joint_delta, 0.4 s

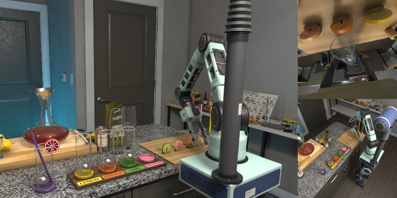R joints 32 37 12 104 -17 76 -11, 320 -179 992, -59 3 -81, 1 -100 -5, 57. Torso joints 425. Base. Camera -521 728 1397, 81 -56 -16, -57 -82 2

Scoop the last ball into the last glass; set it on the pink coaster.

R648366570605627408257490 B500500500
